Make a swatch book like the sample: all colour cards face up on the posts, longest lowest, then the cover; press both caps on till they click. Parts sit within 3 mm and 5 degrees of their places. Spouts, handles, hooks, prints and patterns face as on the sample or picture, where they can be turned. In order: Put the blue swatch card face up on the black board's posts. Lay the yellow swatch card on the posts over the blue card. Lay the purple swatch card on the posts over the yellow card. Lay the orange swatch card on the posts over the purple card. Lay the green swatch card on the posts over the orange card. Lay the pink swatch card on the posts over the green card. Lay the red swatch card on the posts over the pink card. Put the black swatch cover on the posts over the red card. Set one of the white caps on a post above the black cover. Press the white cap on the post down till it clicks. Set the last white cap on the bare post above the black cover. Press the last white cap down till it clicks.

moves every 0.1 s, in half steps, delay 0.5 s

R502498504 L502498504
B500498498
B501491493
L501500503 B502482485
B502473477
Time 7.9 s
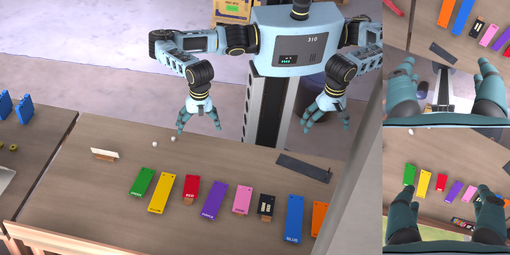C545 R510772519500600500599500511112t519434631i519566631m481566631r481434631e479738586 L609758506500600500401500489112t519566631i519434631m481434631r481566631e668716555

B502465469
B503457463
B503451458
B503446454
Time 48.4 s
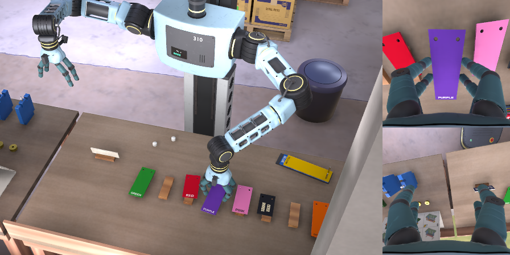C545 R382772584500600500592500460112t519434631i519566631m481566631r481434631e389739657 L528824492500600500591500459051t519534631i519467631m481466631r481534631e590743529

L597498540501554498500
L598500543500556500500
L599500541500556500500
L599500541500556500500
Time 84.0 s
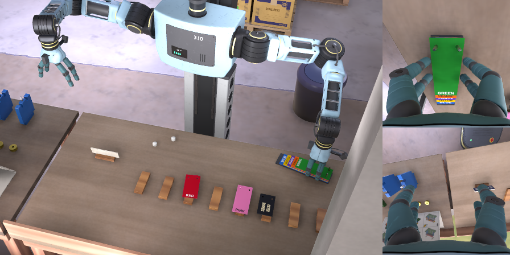C545 R382772584500600500592500460112t519434631i519566631m481566631r481434631e389738657 L620832521500600500452500412061t519539631i519462631m481462631r481538631e631755594

L499480502t500501500i500498500m500498500r500502500
L497466501
L496456500500496500500
L486450496500488500500
L475450492500480500500
L459462482500470500500e500506481
L448476478500462500500
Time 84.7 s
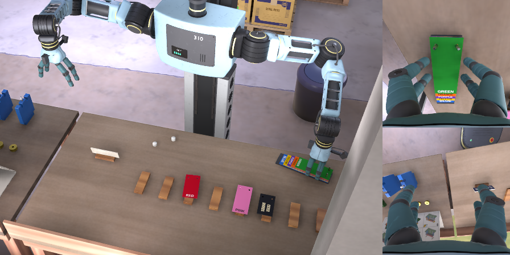C545 R382772584500600500592500460112t519434631i519566631m481566631r481434631e389738657 L620830521500600500452500412062t519539631i519461631m481461631r481539631e631754594

L438488472500454500500
L433494468502450501500
L428496468499448502500
L428498468499448502500
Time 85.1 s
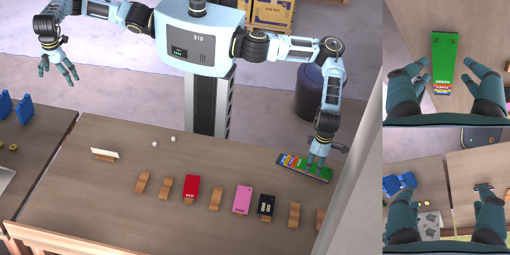C545 R382772584500600500592500460112t519434631i519566631m481566631r481434631e389738657 L617822520500600500460500408063t519540631i519460631m481460631r481540631e631754594

L428500468499446502500
L428500468499446502500
L428498468500446500500
L428498468500446500500
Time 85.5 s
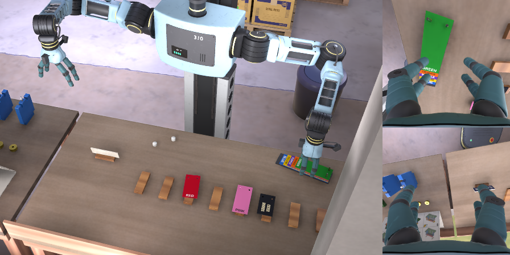C545 R382772584500600500592500460112t519434631i519566631m481566631r481434631e389738657 L607821515500600501484501401063t519540631i519460631m481460631r481540631e631754587

L428498468500446500500
L428500468499446502500
L428500468499446502500
L428500468499446502500
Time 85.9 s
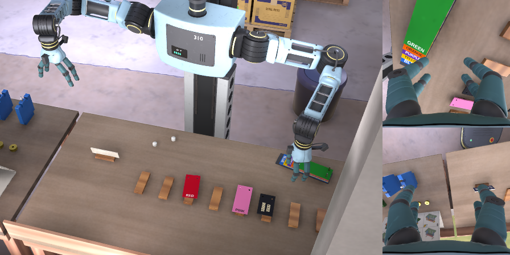C545 R382772584500600500592500460112t519434631i519566631m481566631r481434631e389738657 L595821510500600500513500401063t519540631i519460631m481460631r481540631e630752577

L426498467499446502500
L426498467499446502500
L426498467500446500500
L428498468500446500500
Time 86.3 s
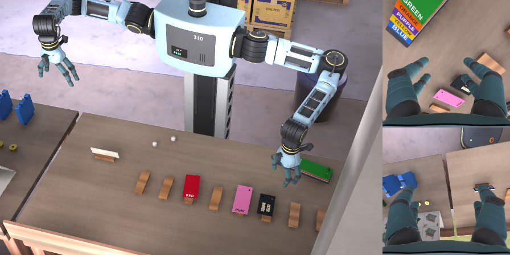C545 R382772584500600500592500460112t519434631i519566631m481566631r481434631e389738657 L584821505500600500540500408063t519540631i519460631m481460631r481540631e627749567

Re501498498 L428498468500446500500e453480434
L428500468499446502500
L428504468497446501500
L430508469497448501500
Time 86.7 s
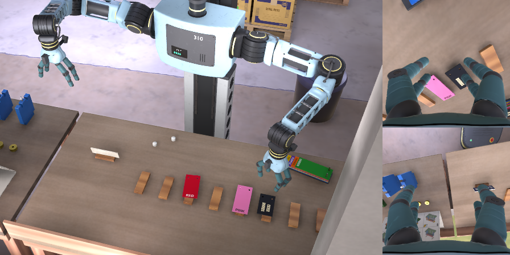C545 R382772584500600500592500460112t519434631i519566631m481566631r481434631e389738657 L573821500500600500565500424063t519540631i519460631m481460631r481540631e621747556

L435518472500452500500
L443526475499458502500
L456532480499466502500
L467532485499474502500
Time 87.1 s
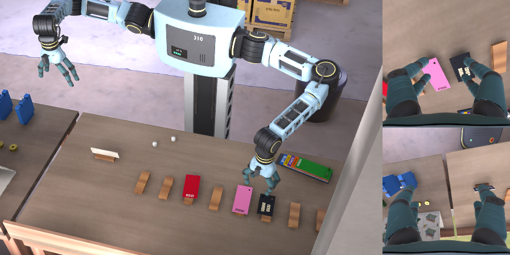C545 R382772584500600500592500460112t519434631i519566631m481566631r481434631e389738657 L561821495500600500584500446063t519540631i519460631m481460631r481540631e614744546

L481528493
L490522497
L497514501
hold
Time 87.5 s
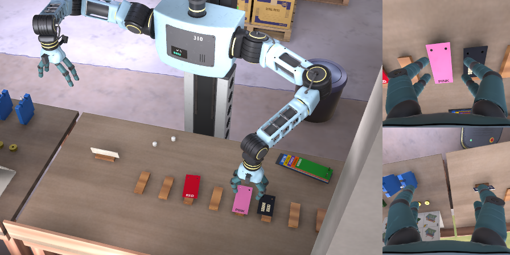C545 R382772584500600500592500460112t519434631i519566631m481566631r481434631e389738657 L552825490500600500595500467063t519540631i519460631m481460631r481540631e606743538

hold
hold
hold
hold
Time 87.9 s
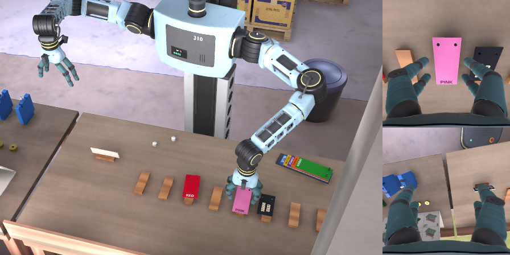C545 R382772584500600500592500460112t519434631i519566631m481566631r481434631e389738657 L549829489500600500596500474063t519540631i519460631m481460631r481540631e603744536

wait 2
L502506501
L503512499
L503518499
L502518501i500501500m500501500r500499500
L502518501t500498500i500504500m500504500r500496500
L502516501t500497500i500503500m500503500r500497500
Li500504500m500504500r500496500
